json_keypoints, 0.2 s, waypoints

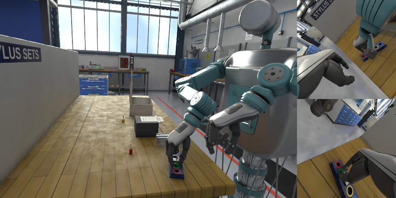R 477 146 32, 0 0 -100, 98 22 0, 9, tips 16 29 125, 16 62 126, 7 45 63. L 403 264 137, 0 0 -100, -98 18 0, 16, tips 15 -25 124, 15 -69 126, 7 -43 74. Base. Camera 699 646 365, -22 -95 -21, -98 21 5
{"right": {"points": [476.7, 145.7, 152.2, 462.7, 143.2, 32.1, 490.9, 149.4, 32.2], "thumb": [15.9, 29.5, 124.8], "index": [16.1, 61.6, 125.6], "middle": [6.7, 45.2, 62.9]}, "left": {"points": [403.0, 263.4, 257.3, 385.3, 267.0, 137.3, 420.6, 260.3, 137.3], "thumb": [15.1, -25.1, 124.2], "index": [15.2, -68.9, 125.8], "middle": [6.5, -43.0, 74.0]}, "base": [0.0, 0.0, 0.000]}

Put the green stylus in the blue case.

{"right": {"points": [476.9, 145.9, 151.7, 456.2, 142.0, 31.7, 497.8, 150.9, 31.8], "thumb": [14.9, 19.5, 123.8], "index": [15.1, 72.6, 124.6], "middle": [6.7, 44.2, 67.9]}, "left": {"points": [403.2, 263.5, 257.3, 385.7, 267.0, 137.3, 420.7, 260.4, 137.3], "thumb": [15.0, -25.4, 124.2], "index": [15.1, -68.1, 125.7], "middle": [6.5, -43.1, 73.9]}, "base": [0.0, -0.2, 0.000]}
